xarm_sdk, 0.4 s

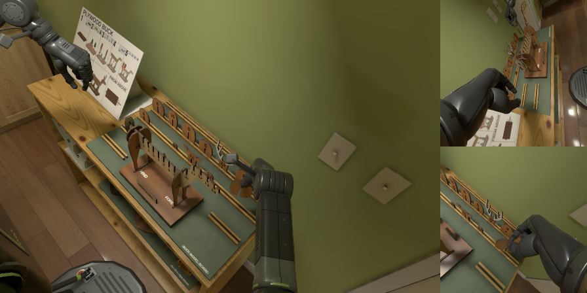R 561 -213 1054, -7 25 -97, 95 30 1, 0, tips 15 38 124, 17 55 126, 7 44 65, -10 42 58, -22 41 52. L 376 310 1152, 0 0 -100, -57 82 0, 5, tips 15 -32 125, 15 -61 125, 7 -43 74, -10 -40 66, -21 -39 59. Base. Camera 145 -382 1703, 54 36 -76, 68 -72 14
right.set_servo_cartesian([560.9, -213.4, 1053.6, 179.5, -15.2, 107.7])
right.set_gripper_position(0)
right.move_thumb(15.0, 38.4, 124.0)
right.move_index(17.2, 54.7, 125.6)
right.move_middle(6.6, 44.2, 64.9)
right.move_ring(-10.4, 42.1, 57.6)
right.move_little(-21.6, 41.4, 52.4)
left.set_servo_cartesian([375.9, 310.2, 1151.9, 179.9, 0.0, -145.1])
left.set_gripper_position(43)
left.move_thumb(14.9, -32.2, 124.6)
left.move_index(15.5, -60.9, 125.1)
left.move_middle(6.7, -43.4, 74.2)
left.move_ring(-10.3, -40.3, 65.7)
left.move_little(-21.2, -39.3, 59.2)
base.move(0.0, 0.0, 0.0)

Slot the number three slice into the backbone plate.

right.set_servo_cartesian([532.7, -142.7, 1106.9, 179.3, -15.5, 125.2])
right.move_thumb(16.0, 46.4, 121.5)
right.move_index(18.1, 46.9, 122.8)
right.move_middle(6.6, 44.3, 64.8)
right.move_ring(-10.2, 41.9, 57.7)
right.move_little(-21.3, 41.4, 52.3)
left.set_servo_cartesian([376.0, 310.4, 1151.8, 179.9, 0.0, -145.1])
left.set_gripper_position(42)
left.move_thumb(14.9, -32.3, 123.9)
left.move_index(15.3, -60.9, 125.1)
left.move_middle(6.7, -43.4, 74.3)
left.move_ring(-10.4, -40.2, 65.2)
left.move_little(-20.8, -39.3, 59.3)
base.move(-0.1, -0.1, 0.0)
